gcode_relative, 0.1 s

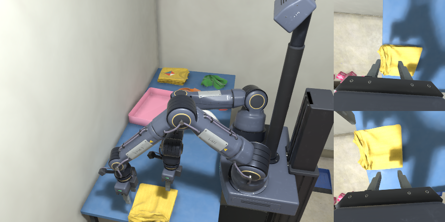R 380 192 149, 8 -3 -100, -5 -100 3, 46. L 526 284 147, -8 -4 -100, -4 -100 5, 49. Base. Camera 179 990 1159, 20 -77 -60, -97 -22 -3

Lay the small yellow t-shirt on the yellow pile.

T1 G91 G1 X-0.4 Y-16.7 Z1.4 A0.7 B0.0 C0.0 S50.5
T2 G91 G1 X0.0 Y-5.3 Z1.4 A0.8 B-0.1 C0.1 S49.1
